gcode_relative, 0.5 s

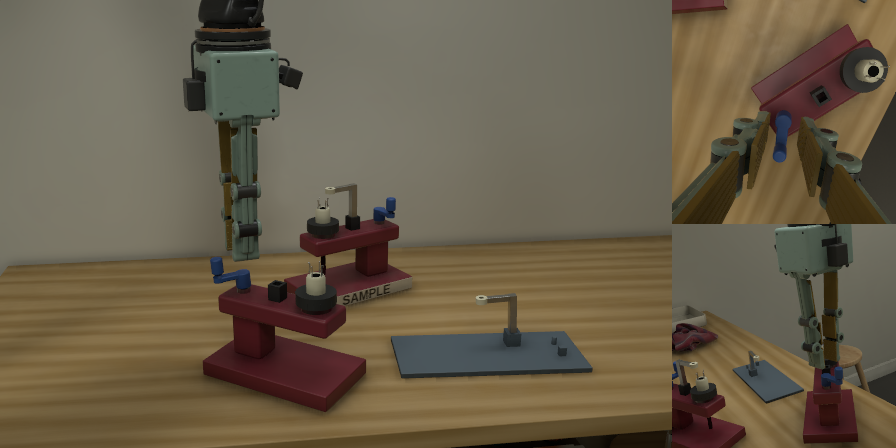R 517 365 187, 0 0 -100, 22 -97 0, 32. Camera 522 -557 510, 12 94 -32, 99 -13 0

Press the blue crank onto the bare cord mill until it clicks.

G91 G1 X-0.3 Y-0.6 Z-36.3 A0.0 B0.0 C0.8 S32.5
